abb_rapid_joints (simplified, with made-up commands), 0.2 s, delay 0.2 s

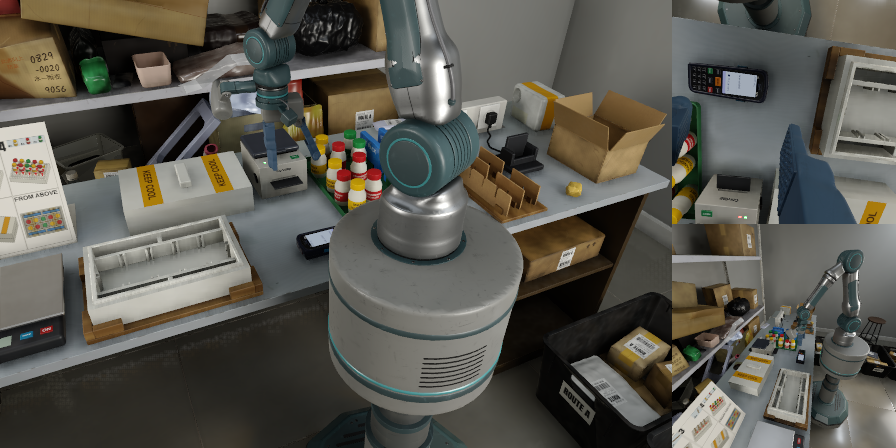R joints -35 13 134 1 33 34, 330 213 253, -1 1 -100, -1 100 1, 78. Torso joints 241. Base. Camera -652 340 790, 79 -21 -58, -25 -97 1
MoveAbsJ [-35.1,12.8,134.1,0.9,33.1,33.6], v10, fine, tool0;
g_MoveTo 77.7;
Set_torso [241.3];
Set_base [0.0,0.0,0.0];

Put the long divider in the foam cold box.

MoveAbsJ [-19.4,12.0,138.6,0.3,29.5,17.1], v400, fine, tool0;
g_MoveTo 68.8;
Set_base [0.0,0.1,0.0];
